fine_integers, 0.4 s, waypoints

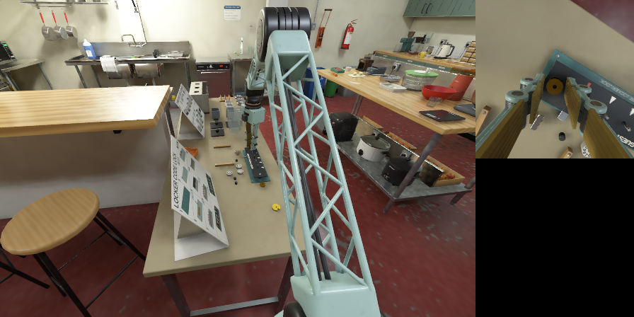R 870 -414 59, 0 0 -100, -100 0 0, 35. Base. Head -31 36. Camera 55 165 680, 69 -41 -59, -51 -86 0
86996,-41426,5928,-22176,22216,-66,3509,0,0,0,-5380,6285

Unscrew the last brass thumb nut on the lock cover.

86992,-41436,5908,-22174,22210,-72,20,-9,-7,-3,-5383,6286
